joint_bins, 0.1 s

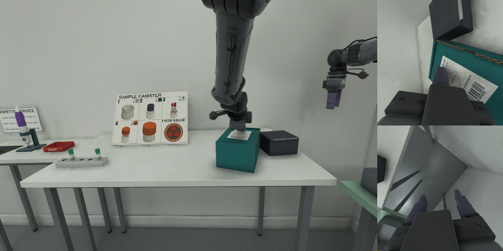R joints -17 -7 22 106 -6 -87 -31, 303 -351 172, 0 0 -100, 24 -97 0, 70. L joints 0 33 -46 83 -15 -5 -71, 396 109 122, 48 -60 -64, -40 50 -77, 0. Torso joints 698. Base. Camera -151 601 330, 88 -40 -25, -43 -90 -6

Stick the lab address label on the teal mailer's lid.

128 128 128 128 128 128 128 190 128 128 128 128 128 128 128 0 128 128 128 128
